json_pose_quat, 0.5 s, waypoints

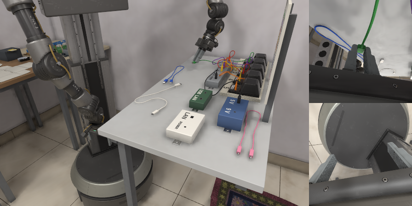R 130 -71 506, -20 6 -98, -76 -64 11, 110. L 204 537 870, -6 -54 -84, 99 -17 3, 15. Base. Camera 1084 -253 1239, -76 43 -48, 51 86 -4
{"right": {"position": [0.130, -0.071, 0.506], "rotation": [0.013, 0.900, -0.424, -0.103], "gripper": 0.110}, "left": {"position": [0.204, 0.537, 0.870], "rotation": [0.197, 0.735, 0.615, -0.207], "gripper": 0.015}, "base": [0.000, 0.000, 0.000]}

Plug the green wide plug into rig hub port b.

{"right": {"position": [0.130, -0.071, 0.507]}, "left": {"position": [0.187, 0.605, 0.920], "rotation": [0.043, 0.882, 0.456, -0.109], "gripper": 0.000}}
